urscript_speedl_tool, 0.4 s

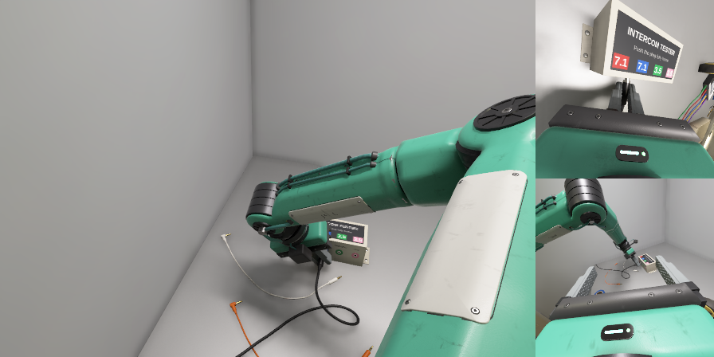R 462 295 262, -87 7 48, 48 4 87, 110. L 122 564 499, 54 82 18, 83 -51 -22, 12. Camera 591, 1 58 81, 100 -1 0

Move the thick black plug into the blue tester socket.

speedl(in_tool([-0.001, 0.003, 0.001, 0.00, 0.00, 0.00]), a=5) # right
rq_move(0) # right
speedl(in_tool([0.005, 0.000, 0.003, 0.00, 0.00, 0.00]), a=5) # left
rq_move(255) # left
